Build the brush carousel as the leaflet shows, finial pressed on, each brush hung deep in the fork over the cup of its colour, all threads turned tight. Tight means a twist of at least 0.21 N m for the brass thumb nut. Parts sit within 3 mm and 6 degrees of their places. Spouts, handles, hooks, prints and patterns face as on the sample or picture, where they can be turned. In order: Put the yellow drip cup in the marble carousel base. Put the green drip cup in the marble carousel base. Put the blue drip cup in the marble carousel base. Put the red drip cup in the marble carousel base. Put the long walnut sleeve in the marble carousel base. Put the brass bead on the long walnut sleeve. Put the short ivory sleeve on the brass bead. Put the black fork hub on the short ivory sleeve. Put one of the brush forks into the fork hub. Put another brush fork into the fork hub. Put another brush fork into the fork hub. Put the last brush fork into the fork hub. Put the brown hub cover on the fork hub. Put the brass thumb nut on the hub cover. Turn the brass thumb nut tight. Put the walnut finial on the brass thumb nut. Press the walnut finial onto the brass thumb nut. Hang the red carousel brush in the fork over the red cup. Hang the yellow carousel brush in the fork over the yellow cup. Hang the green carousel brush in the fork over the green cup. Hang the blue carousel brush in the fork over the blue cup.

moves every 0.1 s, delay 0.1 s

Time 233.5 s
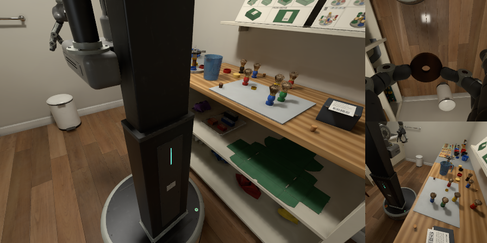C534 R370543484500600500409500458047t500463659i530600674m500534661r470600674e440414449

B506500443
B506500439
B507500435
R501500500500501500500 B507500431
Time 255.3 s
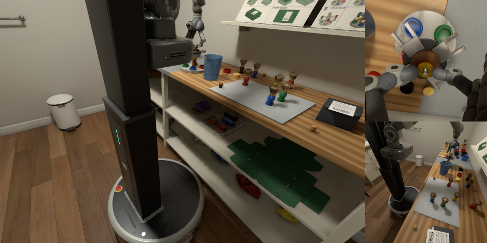C534 R525555578500600500444500583020t500475658i530608670m500520660r470605672e524443489

R501502500500551500500
R501502499500551500500
R501502499500551500500e491497503
R501502499500552500500
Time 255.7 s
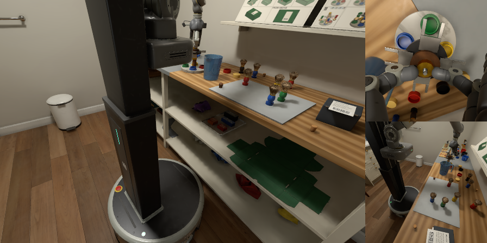C534 R526555578500600500519500598020t500475658i530608670m500520660r470605672e520441490

R501502499500553500500
R501502499499553500500
R500502499499553500500
R500502499500554500500
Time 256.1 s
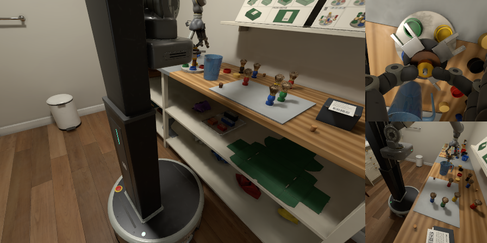C534 R526555578500600500584500554020t500475658i530608670m500520660r470605672e514440492

R500502499500554500500
R500502499500553500500e488498504
R500502499499553500500
R500502499499553500500
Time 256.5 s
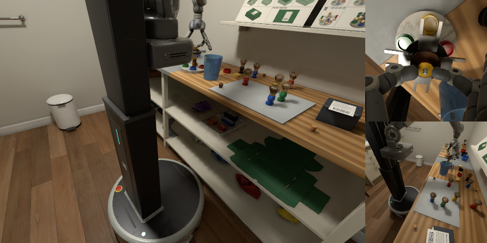C534 R526555578500600501597500475020t500475658i530608670m500519660r470605672e508438493

R499502499500553500500
R499502499500553499500
R499502500499553500500
R499502500499554500500e486502506
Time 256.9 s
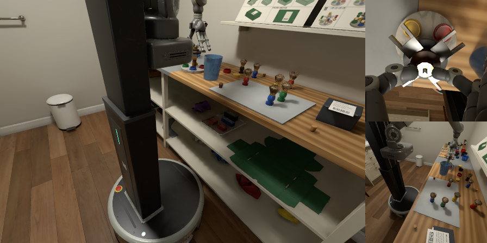C534 R526555577500600500548500412020t500475658i530608670m500519660r470605672e500438495

R499502500500555500500
R499502500500550500500
R500502500500541500500m500493498
R500502500500526500500t500503499m500497499r500501499
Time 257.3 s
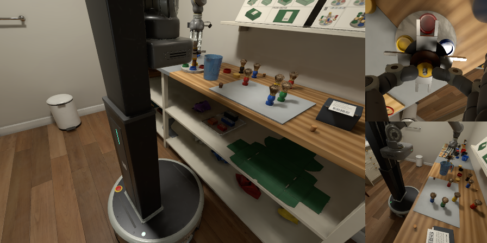C534 R525555577500600500473500404020t500475658i530608670m500520660r470605672e494438497

Rt500499500m500499500r500501500
Rt500498500m500502500
Rt500497500m500503500r500502499
Rt500495500m500505500
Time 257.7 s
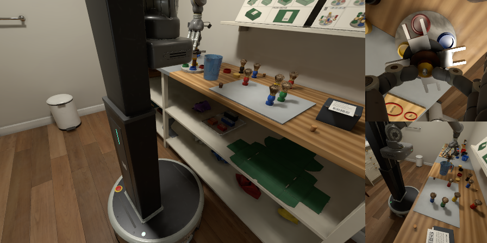C534 R525556577500600500458500409022t500474658i530608670m500520659r470605672e493438497

Ri500501499m500505500r500501500
Rt500498500i500504497r500504497
R500499500500497500500i500510493r500509493
R500498500500486500500t500501500i500512491r500512491
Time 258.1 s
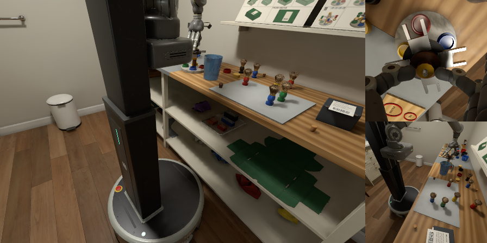C534 R525556577500600500459500409031t500471658i530610669m500525660r470606672e493438497

R500497500500473500500i500510492r500511492
R501498500500460500500i500508493r500516487
R501499500500450500500
R501500500500447500500r500510492
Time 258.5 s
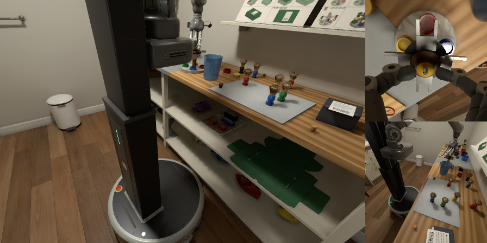C534 R526555577500600500506500400030t500472658i530622659m500526660r470616664e498438495

R501500500500446500500r500508493
R500500500500446500500i500501499r500505496
R500500500500446500500
R500500500500446500500
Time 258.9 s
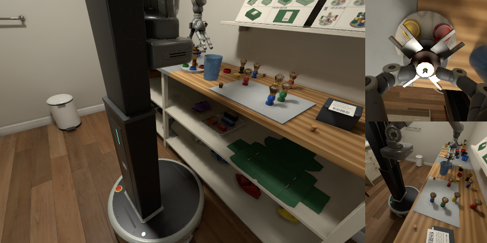C534 R526555577500600500578500438030t500472658i530624657m500526660r470625657e505438494

R501500500500447500500
R501499500500447500500
R500499501500446501500
R499500501499446501500
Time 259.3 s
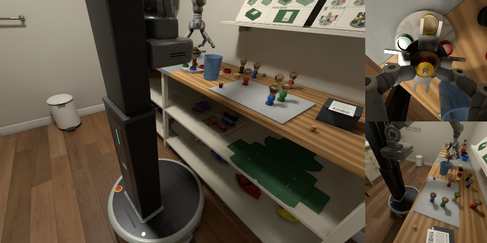C534 R526555578500600500599500516030t500472658i530624657m500526660r470625657e511439492

R500501500500447500500
R500501500500448500500
R500500499500448500500e516505496
R499500500500449500500
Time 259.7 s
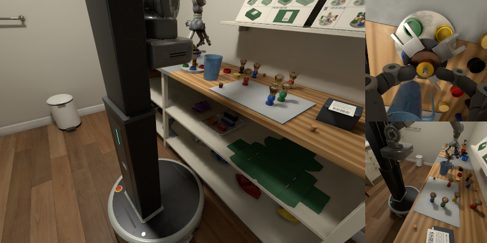C534 R526555578500600500556500583030t500472658i530624657m500526660r470625657e517440491

R500500500500449500500
R499500500500449500500
R499500500500449500500
R500500499500449500500
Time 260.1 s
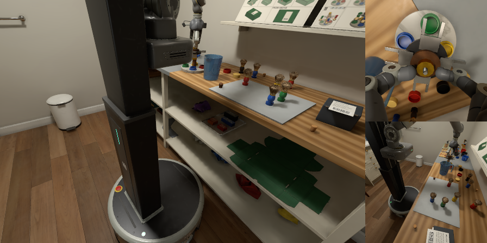C534 R525555578500600500480500598030t500472658i530624657m500526660r470625657e522442489

R500500499500449500500
R500500500500449500500
R499500500500449500500e515509497
R500500499500450500500
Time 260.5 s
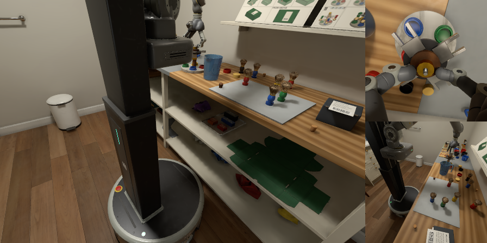C534 R525555578500600500416500555030t500472658i530624657m500526660r470625657e528445488

R501500499500451500500
R499500499500451500500t500505500m500496500e512509497
R500500500500451500500
R501500499500453500500m500496500e513510497
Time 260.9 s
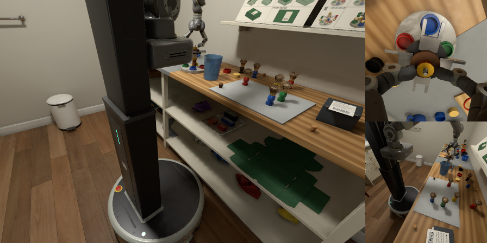C534 R525555577500600500402500482027t500474658i530625657m500524660r470625657e533448486

R500499500500460500500t500498500m500496500
R499500500500470500500m500496500
R499500500500485500500t500499500m500500501
R501500500500496499500t500502499i500498502m500498499r500498502
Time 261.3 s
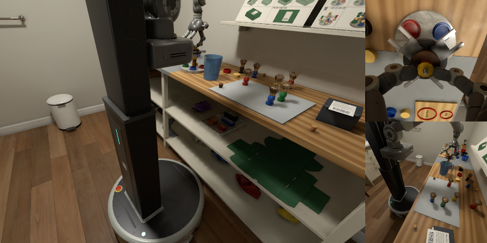C534 R525555577500600500425500434023t500473658i530625657m500520660r470625657e536450486

Rt500506498i500493506m500494497r500494505
Rt500506498i500493506m500492496r500493506
R500500500500504500500i500492506r500493506
R500500500500516501500i500492506r500492506e502501500
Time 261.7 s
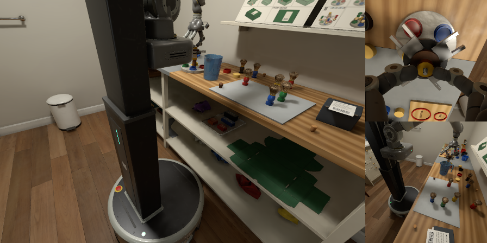C534 R525555577500600500426500433023t500475658i530619662m500521660r470619662e535450486

R500500500500529501500i500492506r500492506
R499501500500541500500i500492505r500492506e479485506
R499501500499550500500i500492505r500492505e462476510
R500500500500552500500i500492505e464479509
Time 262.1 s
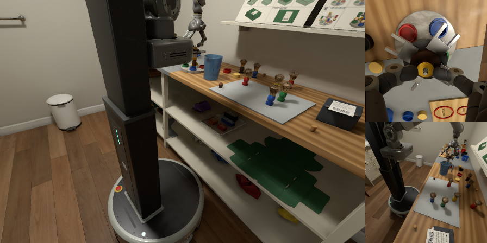C534 R525555577500600500403500477022t500475658i530609669m500521660r470611668e527445488

R500500500500552500500i500492505r500497502
R500500500500551500500i500492504r500495502
R500500500500551500500
R501500500500551500500
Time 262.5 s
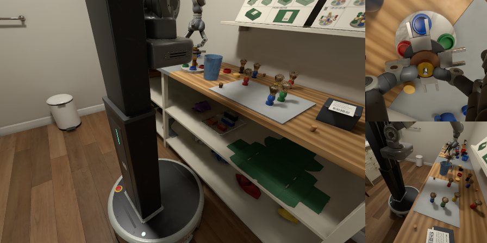C534 R525555578500600500416500554022t500475658i530599675m500521660r470603673e519441490

R501500500500551500500i500496501r500495502
R501500500500552500500i500497501r500494503
R501500500500553500500
R501500500500553500500
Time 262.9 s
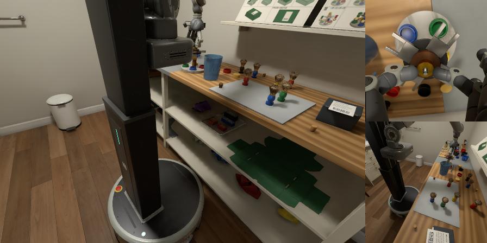C534 R525555578500600500480500598022t500475658i530595676m500521660r470597675e513439492

R501500500500554500500
R501500500500554500500
R501500499500553500500
R501500499500553499500
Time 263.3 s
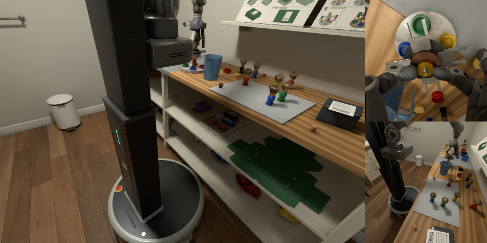C534 R526555578500600500558500581022t500475658i530595676m500521660r470595676e507438493

R501500499500554499500
R501500499500554500500
R500500499500554500500
R500500499500553500500
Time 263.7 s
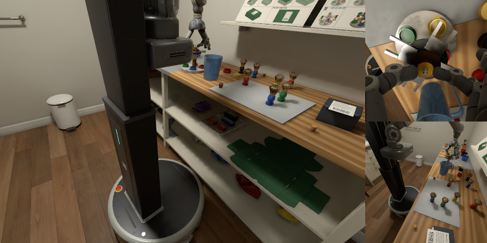C534 R526555578500600500599500512022t500475658i530595676m500521660r470595676e500438495

R500500499500553500500
R500500499500554500500
R500500499500554499500
R500500499500553499500
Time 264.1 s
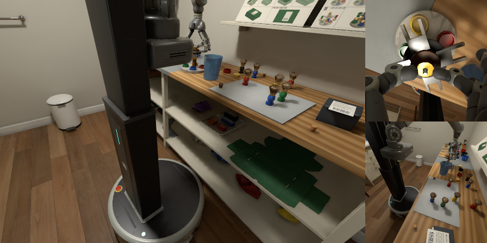C534 R526555577499600500576501435022t500475658i530595676m500521660r470595676e493439497

R500500499500553500500e486504505
R499500500499553500500
R499500500499552500500
R499500500500545500500
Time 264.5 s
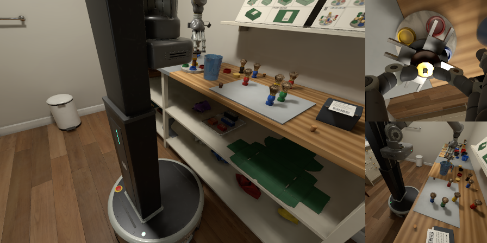C534 R526555577500600500504500400022t500475658i530595676m500521660r470595676e485441499

R500500500500535500500m500493497
R500500500500520500500t500502499m500497499
Rt500499500m500501500
Rt500498500m500502500
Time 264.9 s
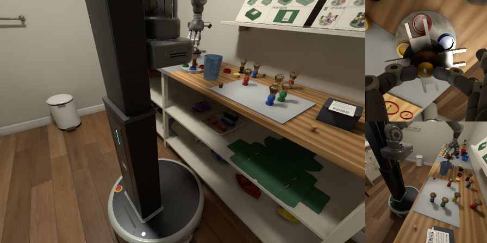C534 R525555577500600500461500408023t500475658i530595676m500521660r470595676e482442500

Rt500496500m500504500
Rt500497500i500509496m500505500r500508496
Ri500519490r500517491
R500500500500499500500i500520488m500502500r500523486
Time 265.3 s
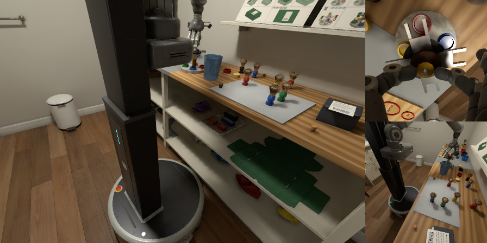C534 R525555577500600500462500408030t500472658i530599674m500525660r470599674e482442500

R500500500500488500500i500516489r500516489
R500500499500474500500i500513490r500512491
R501499499500461500500i500509493r500508493
R501500499500450500500
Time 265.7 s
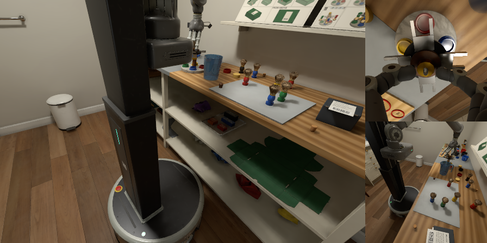C534 R525555577500600500488500401031t500471658i530621660m500526660r470621661e486441499

R501500500500445500500i500503498r500502498
R501500501500444500500
R501499501500444500500r500503497
R501500500500444500500r500505496
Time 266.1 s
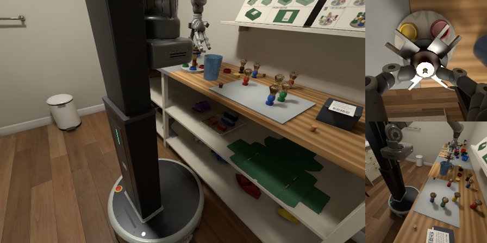C534 R526555577500600500566500425031t500471658i530624658m500526660r470621660e493439497

R500500500500445500500i500502498
R500500500500447501500
R500499500500447501500
R500500500500447500500
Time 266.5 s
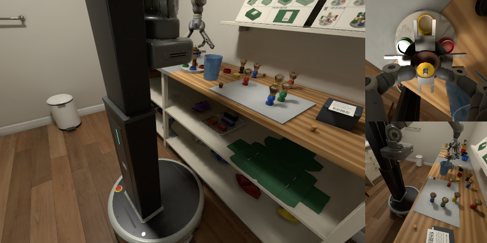C534 R526555578500600500600500499031t500471658i530623659m500526660r470623658e501438495

R500500500500447500500
R500500500500447500500
R500500500500447500500
R499500500500447500500
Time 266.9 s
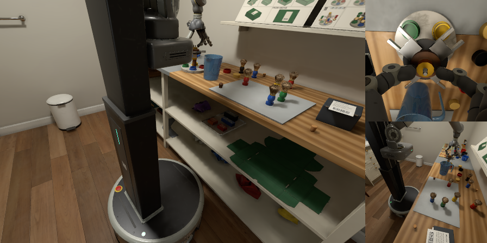C534 R526555578501600500568499573031t500471658i530623659m500526660r470623658e507438493

R499499500500447500500
R500500500499447500500
R500500500499447500500e518505496
R500500500500447501500
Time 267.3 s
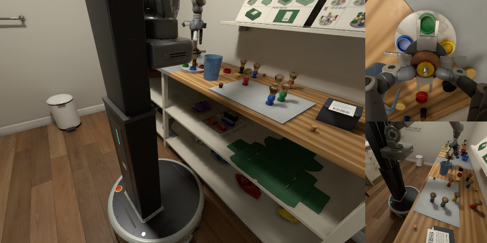C534 R526555578501600500493500600031t500471658i530623659m500526660r470623658e514440492

R500500499500448501500
R500500499500449500500
R499500500500449500500t500505500i500502498m500495500r500501499
R499500500500449500500
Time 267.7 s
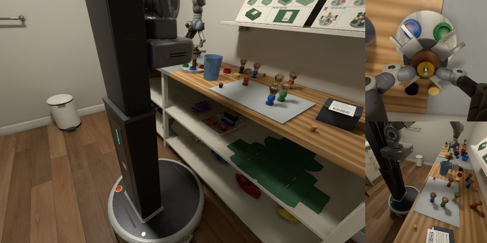C534 R525555578500600500423500564031t500471658i530623659m500526660r470623658e520441490

R501500499500450500500t500505500m500495500
R500500499500456500500t500500499i500502498m500495500r500502498
R500500500500465500500t500498500m500495500
R500500500500480500500t500500499i500502498m500498498r500502498
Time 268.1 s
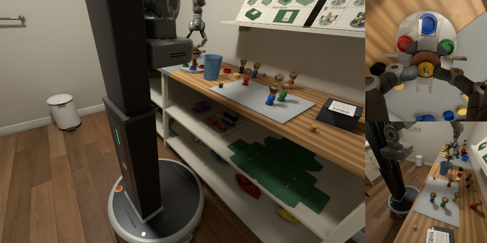C534 R525555578500600500400500498021t500475658i530622659m500520660r470622659e524443489

R500500499500493500500t500503499i500499500m500495497r500499500
R501500499t500505498i500495504m500492496r500495504
Ri500493506r500492506
R501500499500502500500t500505498i500494504m500491496r500494505
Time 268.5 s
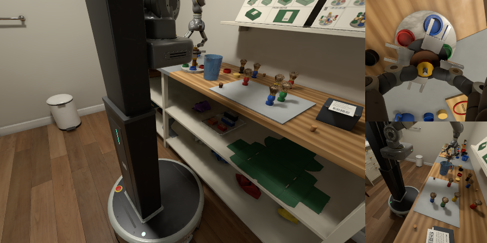C534 R525555578500600500401500486021t500475658i530616665m500520660r470616665e525443489

R501500500500512500500i500495503r500496503
R501500500500525500500i500496503r500498501
R500500501500538500500i500492505
R501500501500546500500
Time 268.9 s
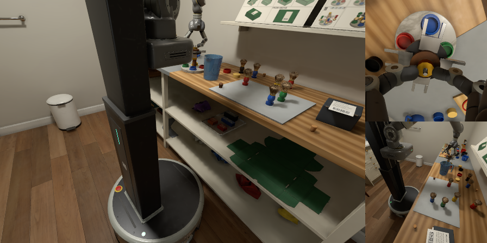C534 R525555578500600500401500512020t500476658i530610669m500520660r470609670e522442489

R501500501500550500500i500497502r500496503
R501500500500552500500i500498501r500494503
R501500500500553500500i500498501r500496502
R501500500500553500500i500499500r500501499
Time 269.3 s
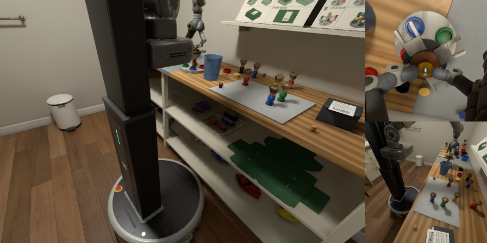C534 R525555578500600500438500578020t500476658i530604673m500520660r470604673e517440491

R501500500500552500500i500498501
R501500500500552500500
R501500500500553500500i500496502
R501500499500553500500
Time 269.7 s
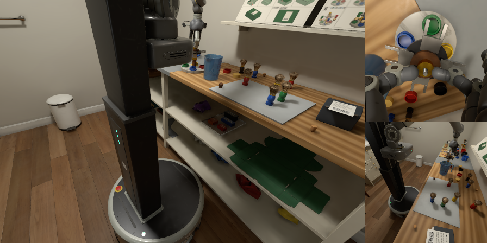C534 R526555578500600500514500599020t500476658i530601674m500520660r470602674e511439492

R501500499500552499500
R501500499500552499500
R501500499500553500500i500498501
R501500499500554500500
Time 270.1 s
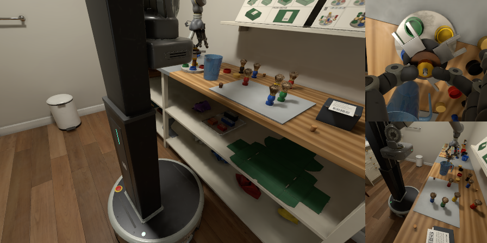C534 R526555578500600500581500558020t500476658i530599675m500520660r470603674e504438494

R500500499500554500500e488499503
R500500499500555500500
R500500499500555500500
R500500499500555499500
